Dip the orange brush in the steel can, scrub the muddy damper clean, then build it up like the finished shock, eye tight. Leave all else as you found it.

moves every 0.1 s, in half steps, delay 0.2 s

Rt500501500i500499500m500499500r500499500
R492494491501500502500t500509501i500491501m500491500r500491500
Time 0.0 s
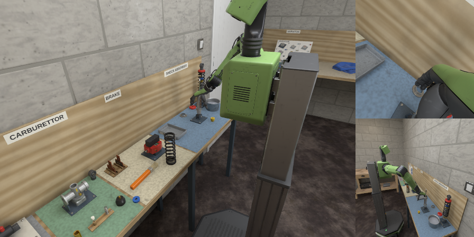C529 R533657578500600500413500550096t515488623i521606624m504606625r487607622e597550557

R479484476502502506500t500512501i500487501m500488500r500488500
R465468456504506510500t500515501i500486501m500488500r500488500
R454452437503506516500t500513500i500488500m500488500r500488500
R450438427506508519500t500502500i500499500m500499500r500493500
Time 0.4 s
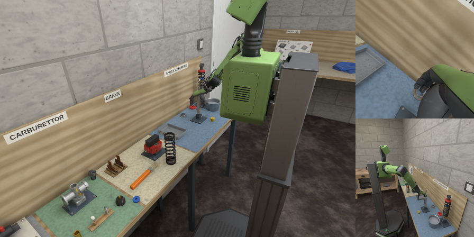C529 R530655575497600501414497551082t515498624i521594625m504596625r487596622e597550557

R456430422506508519500t500510500i500495500m500497500r500494500
R464432428504506517500t500503500i500497500m500496500
R475440440503506516500m500495500
R485456458502504511500t500501500i500500499m500499500r500499500
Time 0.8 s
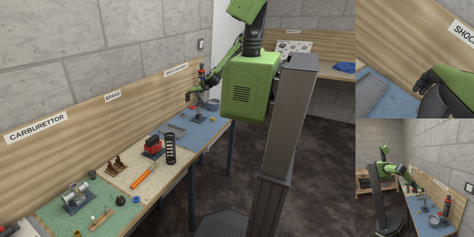C529 R520642560485599505418484555064t515509625i521586626m504590625r488587622e599547557

R493476474501502507500t500511500i500495500m500498500
R497490487t500499500i501500500
Rt500497500i500501500
hold
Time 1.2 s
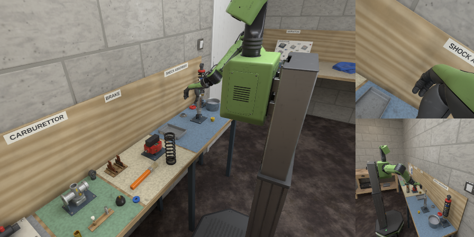C529 R517634552478597507421478557054t515515625i521582625m504586625r488585622e600545556

R498500501
hold
B499500503
B497500510
B493500520
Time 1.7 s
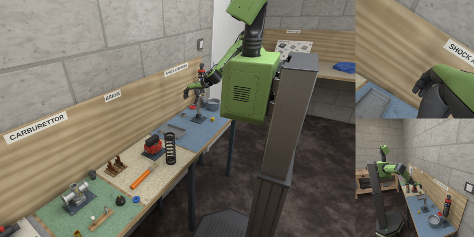C529 R517634552478597507421478557060t515510625i521584625m504585625r488585622e600545556

B489500530
R500498497 B486500540
B483499549
B480499557
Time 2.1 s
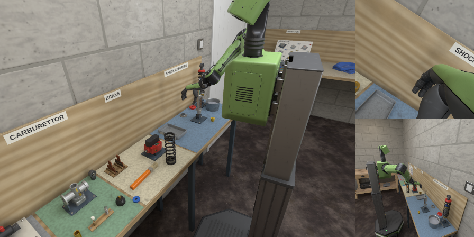C529 R513634547477597506418478553060t515510625i521584625m504585625r488585622e596545556

R499500498 B477499563
B475498568
B473498575
R499498498 B472498578
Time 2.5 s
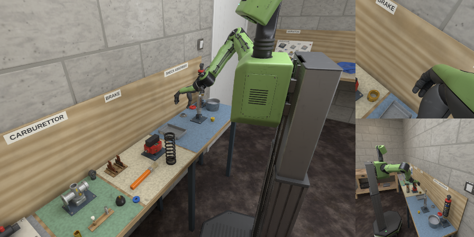C529 R502634532477597502411478539060t515510625i521584625m504585625r488585622e582545554

B472498579
B471498582
B471498582
B471498581
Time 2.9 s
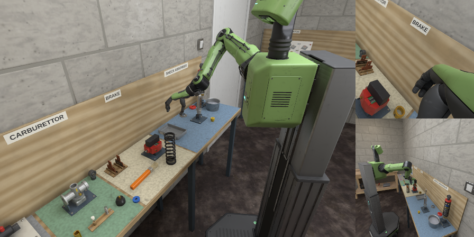C529 R491633508477597497404478517060t515510625i521584625m504585625r488585622e564544547

B472498578
B473498575
B475498570
B477498564
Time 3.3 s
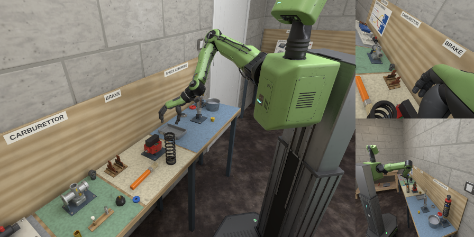C529 R486633481478597492403478494060t515510625i521584625m504585625r488585622e547544536

R500502500 B479498557
B482499549
B485499540
B489499531
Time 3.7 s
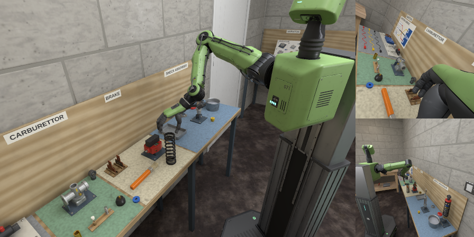C529 R487633458480597487406478475060t515510625i521584625m504585625r488585622e536544525

B492499522
R500500500 B496499512
R498502501
hold
